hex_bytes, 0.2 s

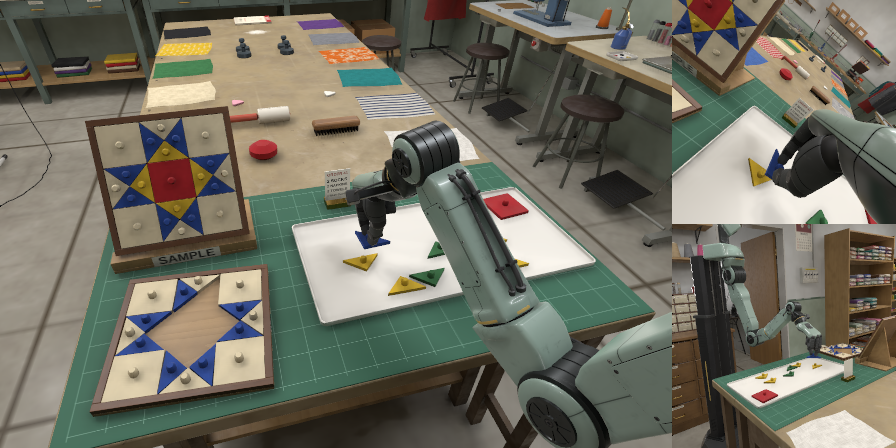R 64 496 590, 1 100 0, -30 0 95, 0, tips 19 43 148, 21 71 150, 8 54 76, -14 51 68. Base. Camera 583, 0 63 78, 100 0 0

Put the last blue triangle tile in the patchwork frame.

A6F80780580D8149A0FFF800800800800800800800800800800800800800800800
